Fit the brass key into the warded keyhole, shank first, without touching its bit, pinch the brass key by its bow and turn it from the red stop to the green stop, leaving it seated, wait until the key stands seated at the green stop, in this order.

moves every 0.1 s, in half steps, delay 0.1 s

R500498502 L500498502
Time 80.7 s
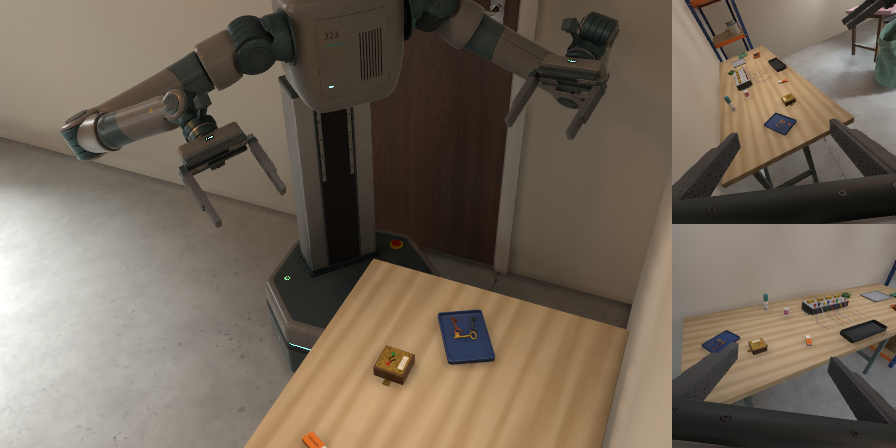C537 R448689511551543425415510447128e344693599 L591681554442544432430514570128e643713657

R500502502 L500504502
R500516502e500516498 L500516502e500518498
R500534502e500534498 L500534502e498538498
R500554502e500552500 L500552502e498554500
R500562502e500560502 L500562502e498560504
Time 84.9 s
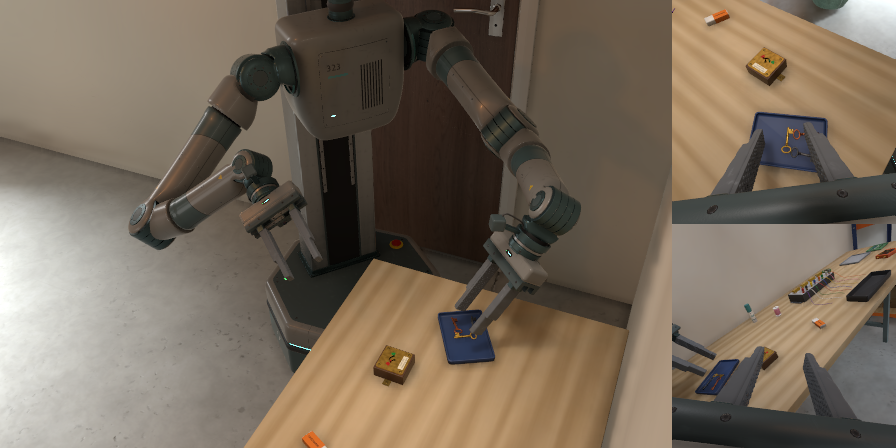C537 R470718499541533415414546477057e376744577 L547741481445582484471499596056e583696577

hold
R502496504 L501496508
R502494506 L501494510
hold
R502496504
hold
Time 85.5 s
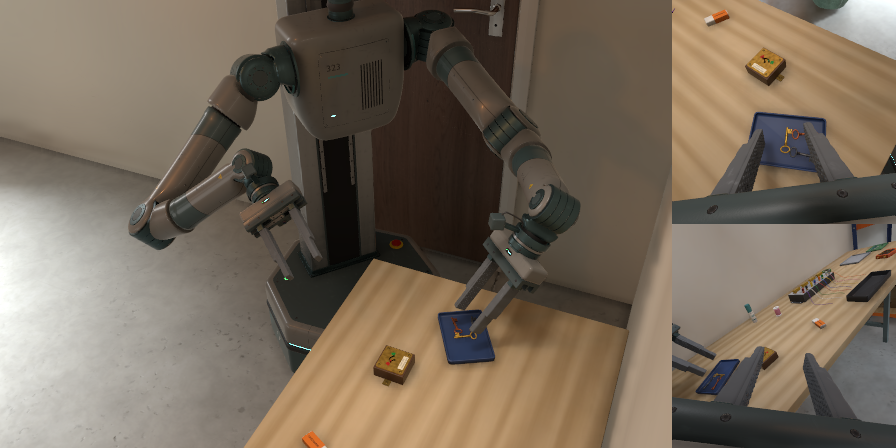C537 R470718500541533415414546477057e376743577 L547741482445582484471500596056e584697578

hold
L496510502498502500460
L494522502498502500460
L492536499498504500468
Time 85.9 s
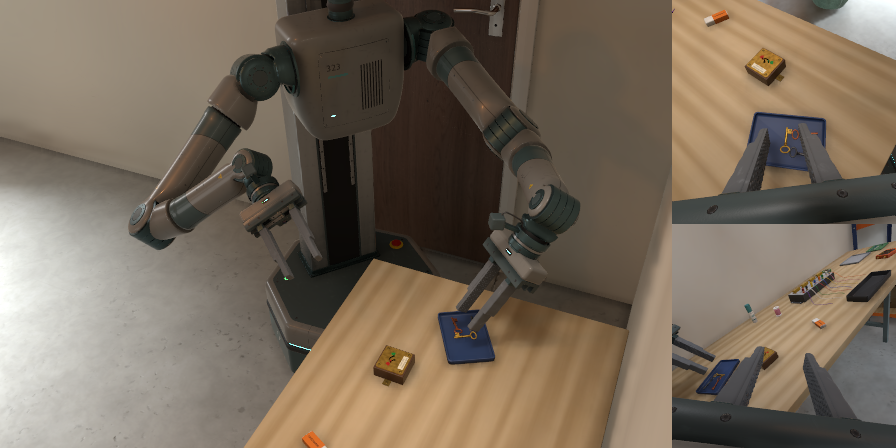C537 R470718500541533415414546477057e376744577 L546741482445582484472500596026e584697578

L492540499500504500500
L492538499500504500500
L494530501
L496524504
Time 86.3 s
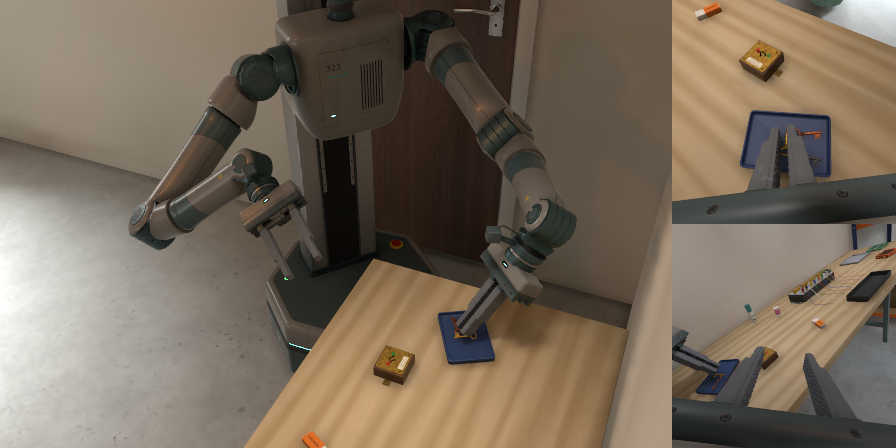C537 R470718500541533415414546477057e376744577 L545748481444582485474500597009e581698577

L500518504
L500514504
L500510504
hold
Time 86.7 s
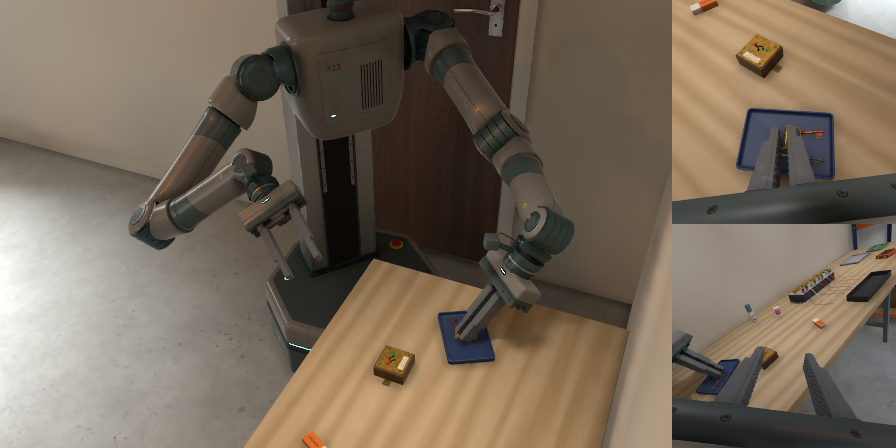C537 R470718500541533415414546477057e376744577 L545751481444582485474500597009e579699576

hold
hold
L500504504500502498491
hold
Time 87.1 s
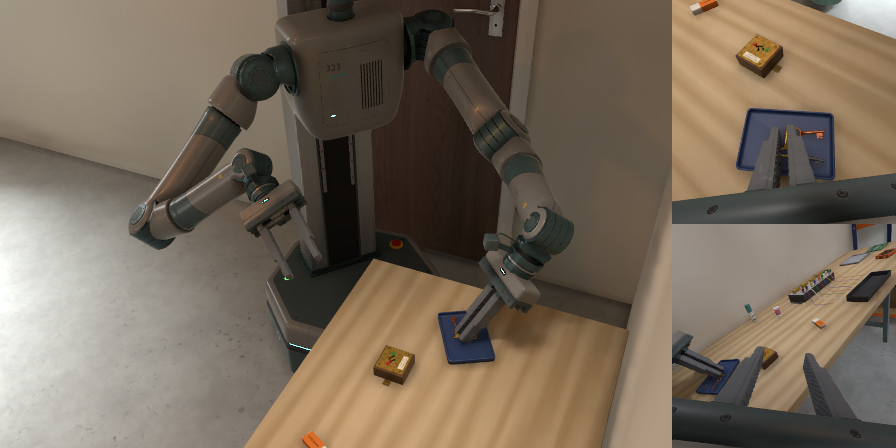C537 R470718500541533415414546477057e376744577 L545751481444582485474500597009e579699576

hold
hold
hold
L502504504
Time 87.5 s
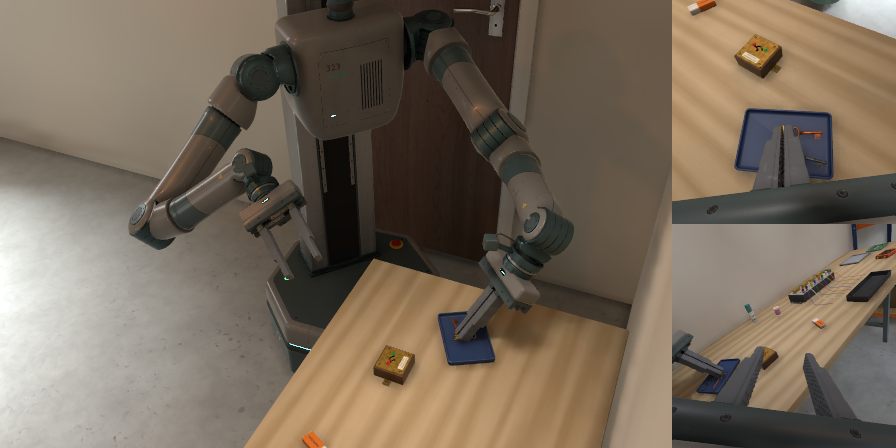C537 R470718500541533415414546477057e376744577 L544751481444582486475500597002e577697576

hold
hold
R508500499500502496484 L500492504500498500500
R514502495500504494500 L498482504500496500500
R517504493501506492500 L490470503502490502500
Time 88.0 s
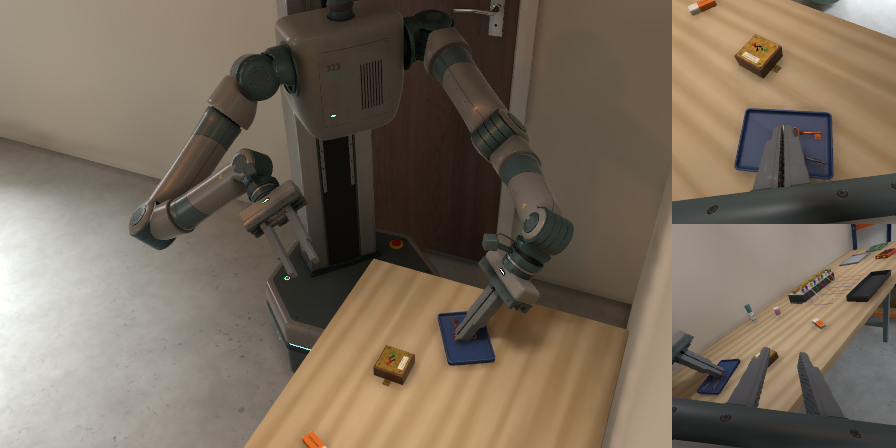C537 R470718500541533415415547477040e376744577 L544751481445582486475500597002e577698576

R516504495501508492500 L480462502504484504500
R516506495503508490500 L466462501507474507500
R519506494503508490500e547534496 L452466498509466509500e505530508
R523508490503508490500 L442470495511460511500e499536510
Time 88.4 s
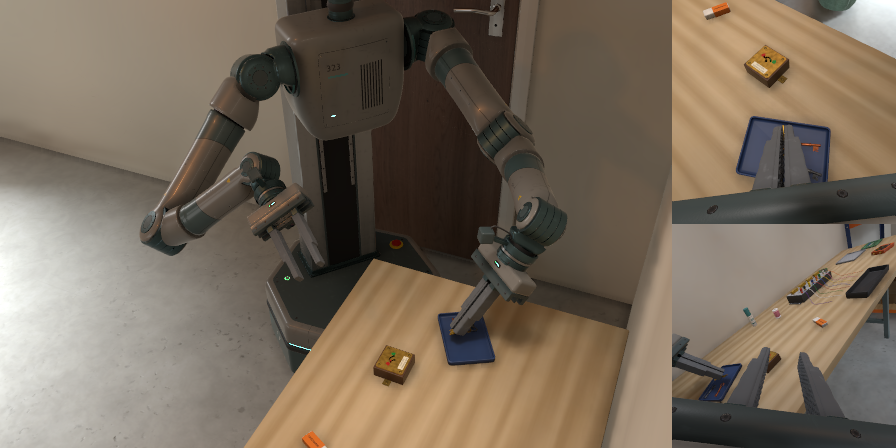C537 R473719498539532413416552482041e381748576 L541746480445582482465497594003e581700577

R523508490503510488500 L438474495511456513500e497540508
R525510488503510488500 L438474495513454513500e490534505
R527508488503510486500 L438474495513452513500e490528503
R529508488501510486500 L438474493513452513500e484522501
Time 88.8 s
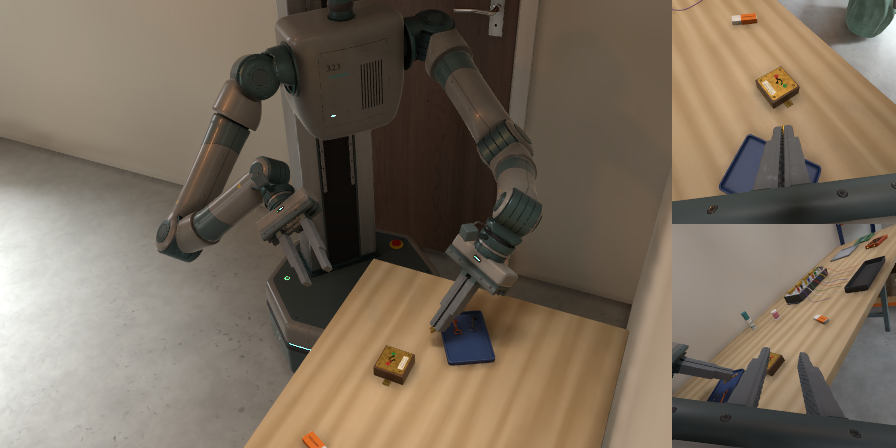C537 R477721496536531412419558487041e390754575 L531742479445580474443488581002e581706579

R529510488503512486500 L438476493513452513500
R527510488503512486500 L438478493513452513500
R529510488503512488500 L438476493513452513500
R529510488503510486500 L438476495513454511500
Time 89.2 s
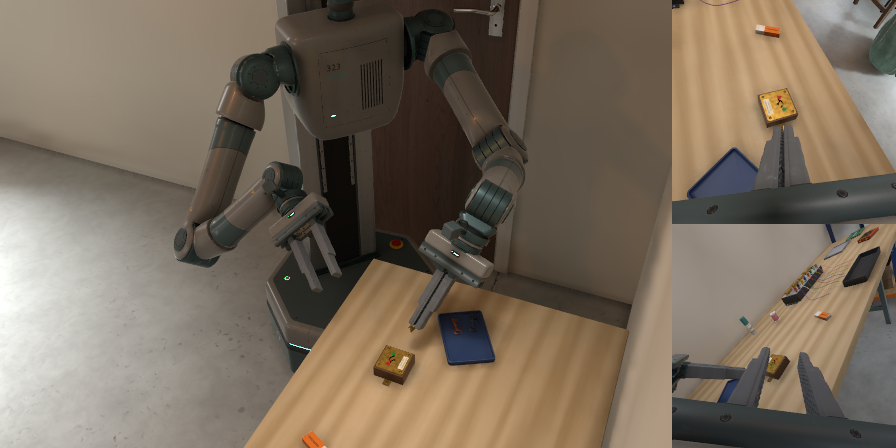C537 R481723494533530411423563492041e399759575 L522739478448578466426479564002e579710579

R527510488503510486500 L438476495513454511500
R527510488503510486500 L438476495513454511500
R527510490503510488500 L440476493513452511500
R525508490503510490500 L440476495513452513500
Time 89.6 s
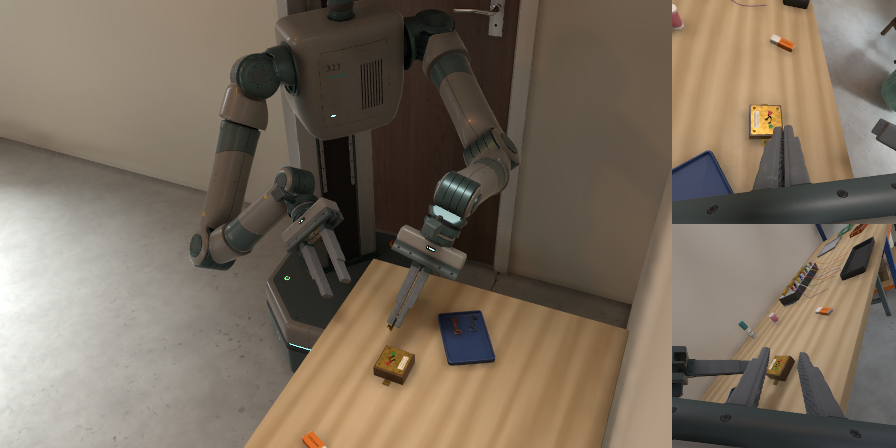C537 R486725491530529409428570499041e408763575 L510735476454578458413468537002e574711578

R523506492501510490500 L440476495513452511500
R519506494501508490500 L442478495513452511500e439492489
R517506493501508492500 L442478495511454511500
R517506493503506492500 L448480496511458511500
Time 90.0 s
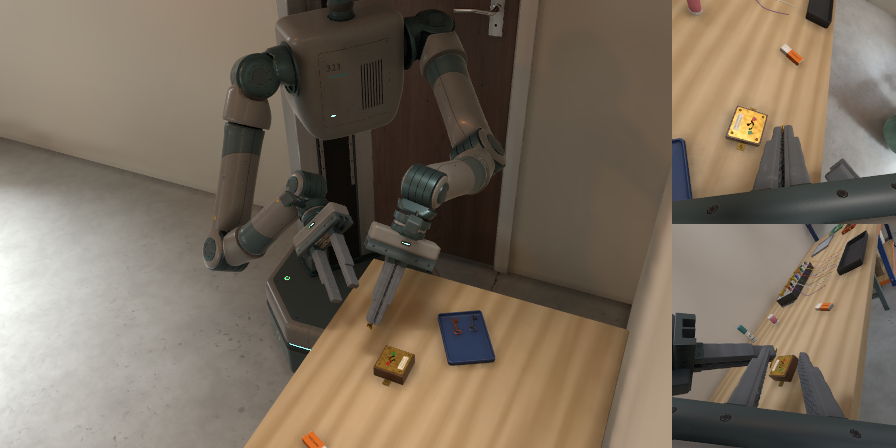C537 R489727489527528408433574503041e416766576 L500732475461579453409460510002e566710576

R519504494503506492500 L458482499509466509500e457478490
L474486500506476504500e473478492
R508500501
hold
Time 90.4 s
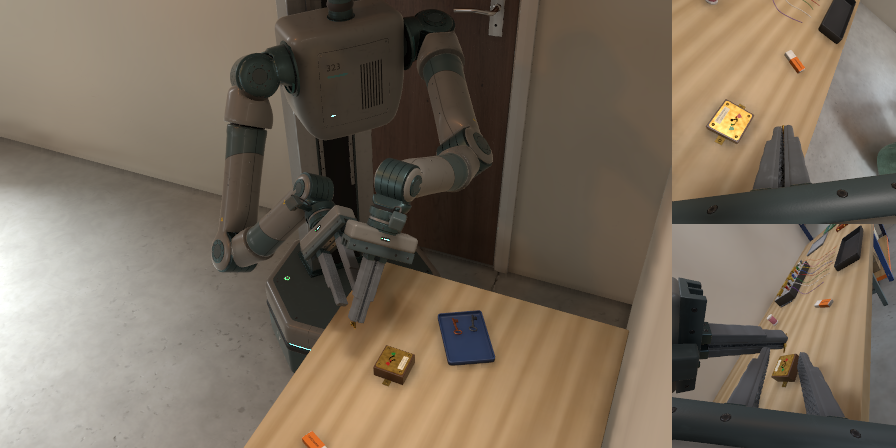C537 R492728488525529408436576506041e421768576 L493729474467580450410456490002e558707575

R502498502
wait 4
L502498500
hold
hold
